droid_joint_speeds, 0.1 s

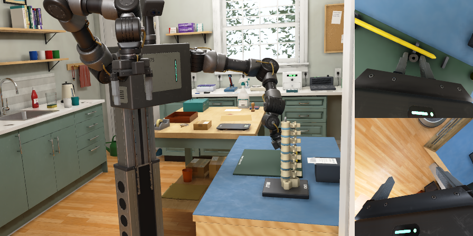R joints -32 138 34 104 -70 36 138, 481 -412 430, 0 0 -100, 0 100 0, 110. L joints 76 57 -121 101 -45 -42 -8, 473 487 24, 33 31 -89, 69 -73 0, 30. Torso joints 917. Base. Camera 1450 -1097 577, -74 65 -18, 67 74 -5

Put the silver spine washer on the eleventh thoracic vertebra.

[0.00, 0.00, 0.00, 0.00, 0.00, 0.00, 0.00, 0.00, 0.00, 0.00, 0.00, 0.00, 0.00, 0.00, 0.00, 1.00, 0.000, 0.000, 0.000, 0.00]
